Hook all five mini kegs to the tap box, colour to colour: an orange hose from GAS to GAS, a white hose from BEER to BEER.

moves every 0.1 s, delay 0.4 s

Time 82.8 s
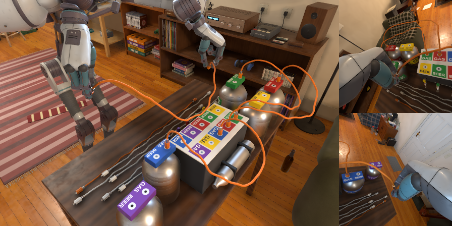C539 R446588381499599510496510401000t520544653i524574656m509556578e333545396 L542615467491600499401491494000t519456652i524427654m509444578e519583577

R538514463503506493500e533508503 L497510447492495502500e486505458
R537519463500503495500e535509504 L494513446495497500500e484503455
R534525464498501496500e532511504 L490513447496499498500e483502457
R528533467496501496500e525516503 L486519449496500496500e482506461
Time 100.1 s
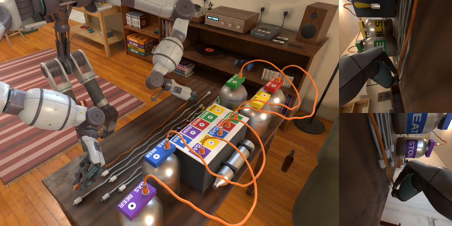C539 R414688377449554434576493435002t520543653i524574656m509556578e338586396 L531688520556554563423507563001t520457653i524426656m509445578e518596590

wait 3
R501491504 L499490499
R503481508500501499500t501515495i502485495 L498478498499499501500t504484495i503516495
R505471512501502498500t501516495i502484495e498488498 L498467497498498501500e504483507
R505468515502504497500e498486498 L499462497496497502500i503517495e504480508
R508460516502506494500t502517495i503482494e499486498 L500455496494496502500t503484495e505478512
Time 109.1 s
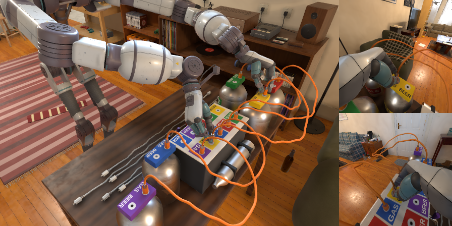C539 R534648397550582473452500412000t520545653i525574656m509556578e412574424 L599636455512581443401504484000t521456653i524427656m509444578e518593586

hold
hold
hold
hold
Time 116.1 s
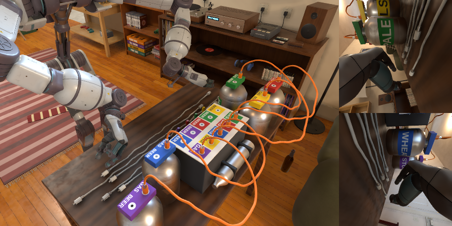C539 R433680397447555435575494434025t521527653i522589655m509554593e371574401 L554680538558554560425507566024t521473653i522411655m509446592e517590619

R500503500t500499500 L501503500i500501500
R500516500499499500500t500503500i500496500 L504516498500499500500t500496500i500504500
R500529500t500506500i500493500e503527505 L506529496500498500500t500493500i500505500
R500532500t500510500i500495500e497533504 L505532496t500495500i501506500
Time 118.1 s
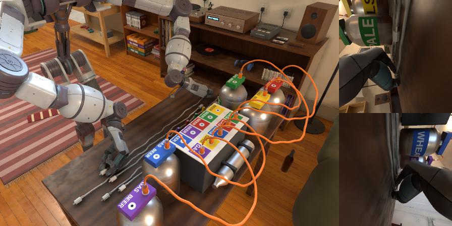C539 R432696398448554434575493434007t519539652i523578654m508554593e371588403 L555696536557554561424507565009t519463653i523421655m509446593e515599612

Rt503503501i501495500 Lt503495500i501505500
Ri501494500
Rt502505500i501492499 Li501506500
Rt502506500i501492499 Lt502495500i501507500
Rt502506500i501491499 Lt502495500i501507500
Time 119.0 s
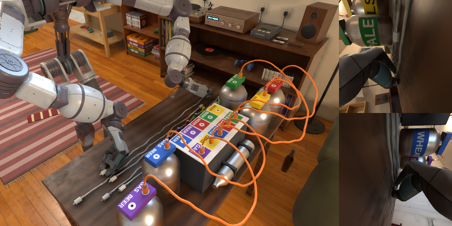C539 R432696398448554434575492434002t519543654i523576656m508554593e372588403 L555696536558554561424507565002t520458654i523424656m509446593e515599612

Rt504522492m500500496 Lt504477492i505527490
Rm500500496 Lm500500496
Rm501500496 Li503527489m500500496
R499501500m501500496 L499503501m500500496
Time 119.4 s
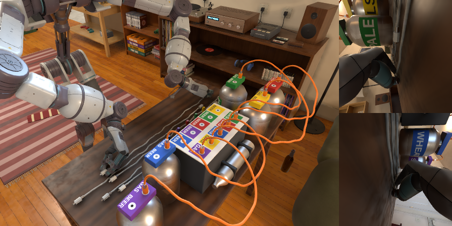C539 R432696398448554434575492434000t520545653i524575656m508553590e372588403 L555696536558554561424508565000t520456653i524426656m509446590e515599612

R499498500 L500498501m500500496
R499494500t504522492m500500496 L500493500
R500489500e499491498 L500489500t504480493i504524491m500500496e502492502
R500483500t503517495i502481494m500500496e499487497 L500484500t503487496i503517495m500500496e503489503
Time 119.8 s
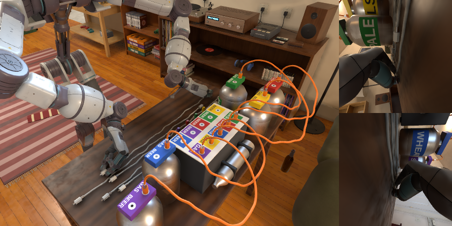C539 R432696398448554434575492435000t520545653i524575655m509554585e371588403 L555696536558554561424508565000t520456653i524426656m509446585e515599612

R500482500t503510497i501487496m500501497 L500482501t503490497i503513496m500499497
R500488500 L500487501i502514496
R500495500m500502499 Lm500498499
Li501513496
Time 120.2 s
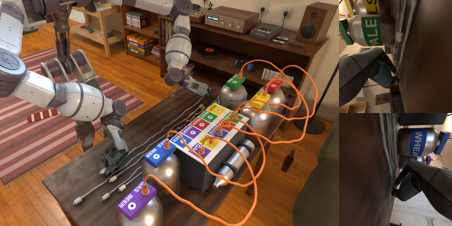C539 R432691398448554434575493435000t519545653i524574655m509554581e370585402 L555692536558554561424507565000t520456653i524427656m509446581e516596614

hold
hold
hold
hold
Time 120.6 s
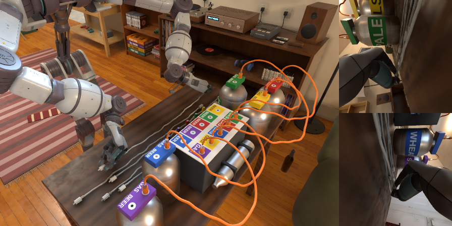C539 R432688398448554434575493434002t520543653i524574655m509556579e370583401 L555688536557555561424507565001t520457653i524427656m509444579e516595615

hold
R500491501 L498491496
R500480502t503515495i503485495 L495480492t502485496i503516495
R500469502502501498500t503516495i503484495e491480494 L493470488498499501500t502483494i503519493e503488498
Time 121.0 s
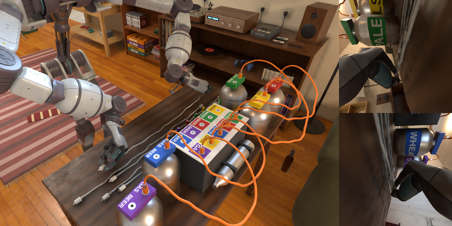C539 R432688398448554434575493434002t520543653i524574655m509556579e370583401 L555688536557554561424507565001t520457653i524427656m509444578e516595615

R498465503504502497500e486476493 L491466486497497502500t502484495i503517494e504486497
R497458502506503496500e477472491 L492459480494495504500t503483494i503519493e504485496
R495454501508504495500t503519494i502480493e468472489 L491457476492494506500t504479493i504521492e504486495
R493450500511504493500t503522492i503477491e460470489 L491454472490493507500t504476491i504524490e505486493
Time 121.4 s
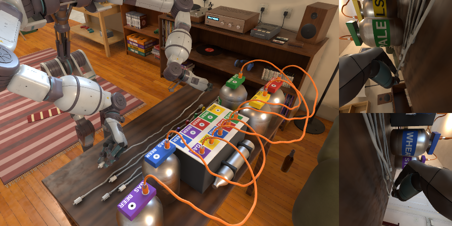C539 R432681399448555435575493434001t520544653i525574655m509556579e367579400 L553682534557555561424507565001t520457653i524427656m509444578e517593615

R492448499512505492500t504525491i504474490e455471490 L491454471489492507500t504479493i504521492e505486490
R491446497513505491500t505528489i505472488e452472493 L493452469487491508500t504476492i504524491e504486488
R492447496514506490500t506531487i506469486e450475495 L494454468487491509500t504477492i504523491e504487486
R492449494514506490500t506533486i506467485e450478498 L496456467486491509500t503484495i501516494m500500499e504489485
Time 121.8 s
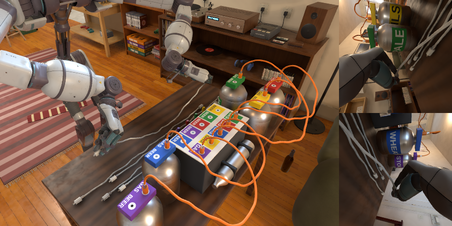C539 R430663400450566444571495430000t519544653i524573655m509556579e355567396 L549665524547566558419508558001t520457653i524428655m509444579e519586613

R493450493514506490500t507532487e452481500 L497458467486490509500e504490483
R495450491514506490500e454484502 L497459466486490509500t504485495e504490482
R496451490515506490500e457487503 L497462466486490509500
R498452488515506490500e461489504 L499463466486491509500
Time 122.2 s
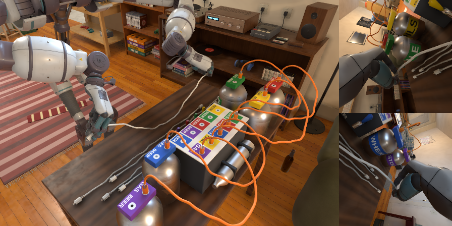C539 R427642399457582461565499424000t518545653i525573655m509556579e334556394 L546646511531581550411507545001t519457653i524427656m509444578e520581608

R499453487515506489500e467490506 L500465466486491509500
R502454485514506489500t509530488i505471487 L500466465485491509500t504482495i503518494m500500501
R504456484514505490500t509523492i504477491m500500499 L499468463485491509500
R507460482515505490500t508516495i502484495m500500498 L499473463486491509500t504479493i504521492
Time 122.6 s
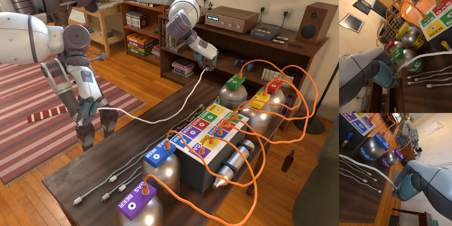C539 R426622396468593482559505420000t517545653i524573655m509556579e317551396 L544630496513593535405502531001t520457653i524427655m509444578e521578600

R512457479515506489500t507515495i501485495m500500499 L501470461486490509500t504476492i504525491
R516459477514506489500t506516495e498492501 L500471459486490509500t504480493i503522492
R520462475514506490500m500500501e505491500 L499473457485491509500t505477492i505525491
R525466474514505490500e512493498 L499476454486491508500t505474490i505528488
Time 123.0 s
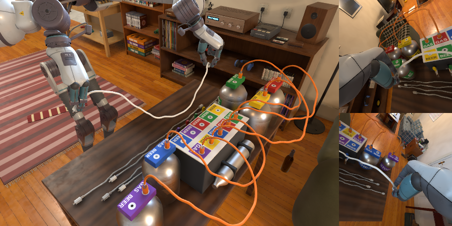C539 R428604391482598504554513417000t519544653i525573655m509556578e307548398 L542617480497599516402494519001t520457653i524427656m509444578e521575590

R531470472513505490500t503517495i503482494e518495497 L499475452486491508500t505470488i505531486e496496466
R536481472512505490500t503521493i504479492e525498496 L497483450487491508500t506468487i502533484e494498465
R539489471512505491500t503524492i504476491e529500496 L496487449487492507500t508468487e493500465
R542498473510505492500t504527490i505473489e534504496 L493493448489493506500
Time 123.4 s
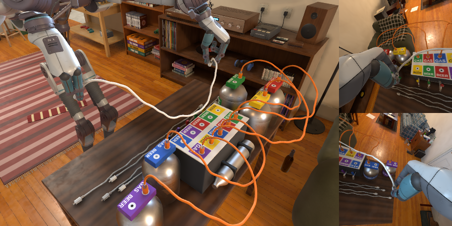C539 R437587382498597525550523416001t522544653i524574656m509556578e309545398 L541605461483598495402483507000t520456653i528428656m509444579e520575577

R543508476509504493500t504530488i505470487e534506497 L489500449490494505500t510468487
R542518481506503494500t505532486i504467484 L485507450493496504500
R540525484i499467484 L481515452496497501500
R536534490499501497500t510530487 L475525457497499498500
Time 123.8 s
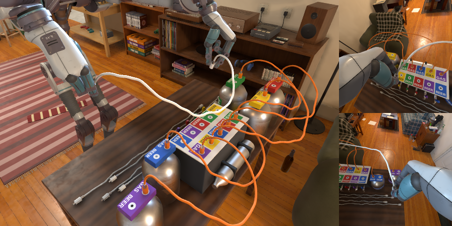C539 R453581370512590541548531418000t522544653i527574656m509556578e322544396 L539599439473594477404473500000t517456653i525428655m509444579e517575562

R532541495496501495500i506468486 L472532464496500495500e489516479
R524546500493501492500 L471538474494500492500e493522493
R518547504491500488500 L469540481491500489500t509471488i505529487e495528502
R511546506490500487500 L471542488490500487500t510468486i506532485e497532508
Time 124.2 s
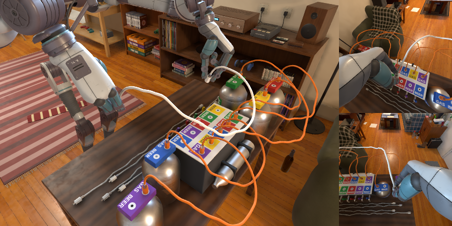C539 R470590363518587546547533419000t518545653i524573655m509556578e337549395 L530605419471591469405469497000t518457653i525428655m509444579e511578546

R506545508490500487500 L474541492490500487500t509470488i505529487e497531509
R503541509491500488500 L479539495492500489500t507476492i504523491m500500499e496528508
R502537508493500490500 L484536496493500491500t506481494i503519493e495525506
R502531507495500492500t508530488i506470487 L489530497495500494500t505484495i502515495e495520504
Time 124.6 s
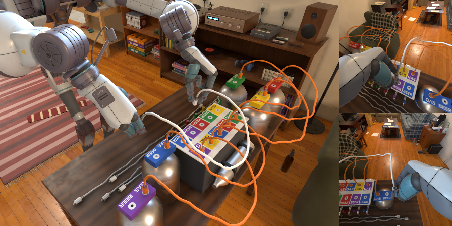C539 R478609363530588537551518416000t519545653i524573655m509556578e336557394 L519621410484590460402483500000t520457653i524428655m509444579e508589545

R501527505497500495500t508527490i505473489 L493527498496500496500e496517503
R501519504498500497500t507524492i504476491 L496519498497500497500t503483495e497511501
R500514502499500498500t506517494i503483494m500500499 L497515499t502484495m500500501
R500507501t505516495i502485495 L498507499
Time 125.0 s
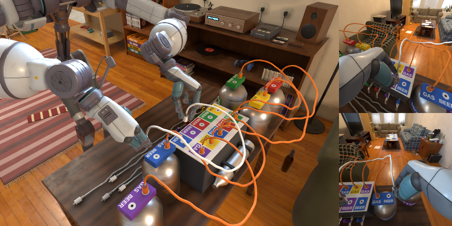C539 R480624365542587528552502415000t520545653i524573655m509556578e330565394 L512636408496587451400496501001t522457653i524428656m509444578e507599548

Rm499500500
Rt503516495m500500501 L500500500
hold
hold
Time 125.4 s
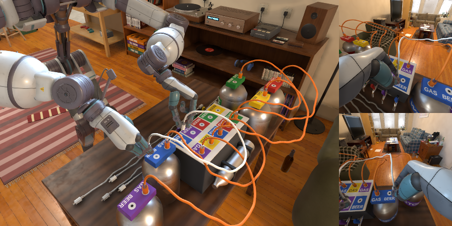C539 R481630366545586526552499415001t522544653i524574655m509556577e329568394 L511642407498586449400499501001t523457653i524427656m509444578e506603548

R505503506497500498500t502518494i503482494 L497502492500500496500t501482494i503518493
R509505512495500497500t502519493i503480493e504503500 L494505484499500492500t501480494i503520493
R510508513495500497500t503522492i504478492 L492508481499501492500t502478493i504523492
R508506507496500498500t503520493i504479493 L496508486500500493500t502480494i504521493
R506507503 L500507492500500496500i504521492
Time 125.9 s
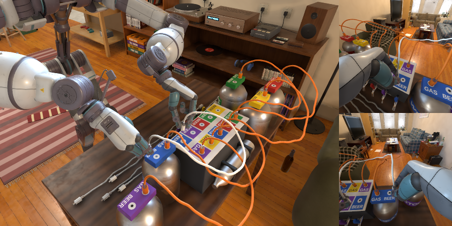C539 R481630367545586525552497415001t522544653i524574655m509556578e329569394 L511642406500586448400500501001t522457653i524427656m509444579e505603547

R504506499499500499500 L503506497
L503504500
hold
hold
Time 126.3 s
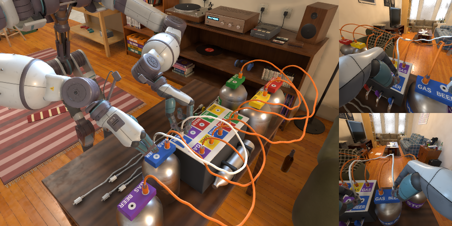C539 R485633370548586520552491415000t522544653i525574656m509556578e331571394 L509645400507585448400509502001t522457653i525427656m509444579e502604541

L500499500
hold
hold
R501502499 L500502500
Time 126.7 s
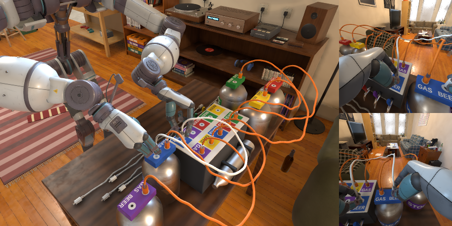C539 R486634370548585520552490415000t522544653i525574656m509556578e332571394 L510646400507585448400510502001t521457653i525427656m509444579e502605541

R502504498 L501503499
R502505498 L501504499
R502504498 L502504499
R501504499 L502505500
R501506500 L501505500e500498499
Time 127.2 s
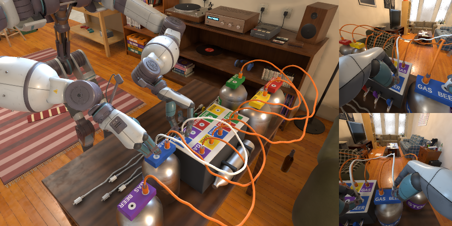C539 R486635369548585520552491415000t522544653i525574656m509556578e332572394 L510647400507585448400510502001t521457653i525427656m509444579e501605541

R501508500500500501500t503524491i503475490 L501507499t503478492i503522491
R501509499t503527490i504471488 L502508499t504474490i504526489
Rt504531487i505467485 L501508499501500501500t504470488i504530487
Rt504535485i507464483 Lt504467486i502534484
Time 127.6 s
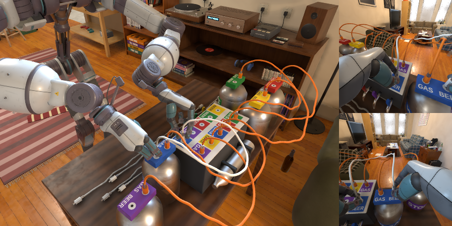C539 R486636369548585520552490415000t522544653i525574656m509556578e333573395 L510648400507585448401510502001t521457653i525427656m509444579e501605541

Rt505538482i508461480 Lt509465484i498536481
Rt505540481i508459479 Lt515462482i504540479
Li507539480
hold
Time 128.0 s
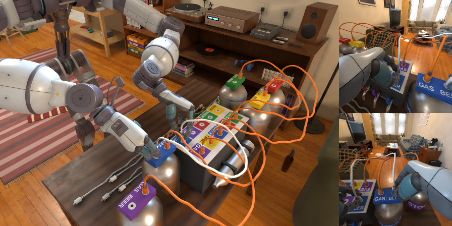C539 R486636369548585520552490415000t522544653i524573655m509556578e333573395 L510649400507585448400509502000t514454652i526429655m509444579e501605541

Lt518461482
hold
hold
hold
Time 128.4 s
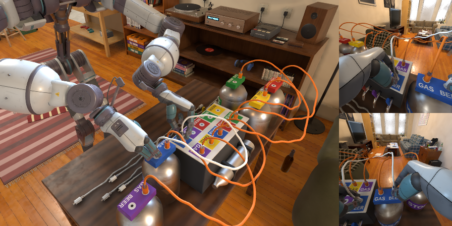C539 R486636369548585520552491415000t522545653i525573655m509556578e333573395 L510649400507585448400509502000t513455652i525429655m509444579e501605541

Lt518460481
hold
hold
hold
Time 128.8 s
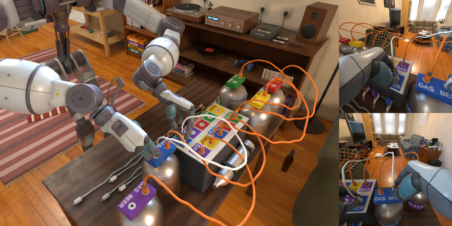C539 R486636369548585520552491415000t522545653i525573655m509556578e333573395 L510649400507585448400509502000t514455652i525429655m509444579e501605541

R501508499 L502505497
R501510499 L503506496t519460480i507538480
R501511499 L503507496
R501512499 L503508496
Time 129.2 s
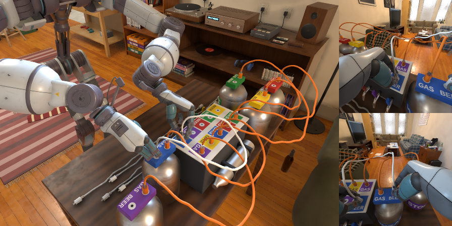C539 R486636369548586520552491415000t522545653i525573655m509556578e333573395 L510649400507585448400509502000t515455652i525429655m509444579e501605541

L503508496
hold
Lt518459481i507538481
hold
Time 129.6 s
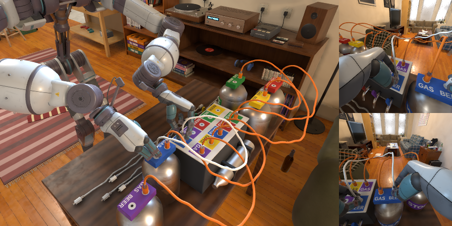C539 R486637369548585520552490415000t522545653i525573655m509556578e333573395 L511649399507585448400509502000t516456652i525429655m509444579e501605541

hold
R502512499 L503509497
L503511496t518459480
R501513499 L503512496
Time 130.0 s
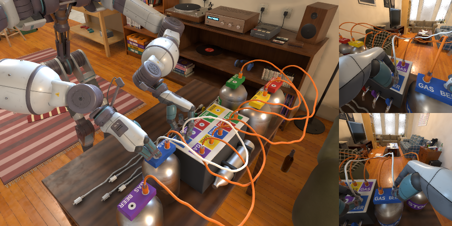C539 R486637369548585519552490415000t522545653i525573656m509556578e333573395 L511649399507585448400509502000t517456652i525428655m509444579e501606541

R501513498 L502512496
Rt504539481i507459478 L502512496
L501511496t508459480
Lt504460480
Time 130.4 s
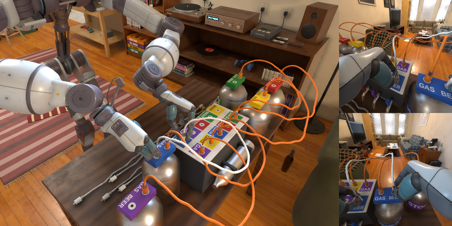C539 R486637369548585519552490415000t521545653i525573656m509556578e333573395 L511650400507585448400509502000t522456653i524427655m509444579e501606541

R502513498
Rt505539481 Lt501461481
hold
hold
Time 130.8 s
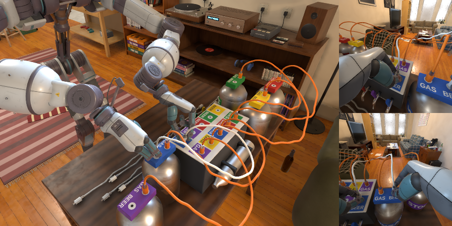C539 R486637369548585519552490415000t521545653i525573655m509556578e333573395 L511651400507585448400510502000t531455653i524427655m509444579e500606541

Lt500461481i508540479
hold
hold
L501510496
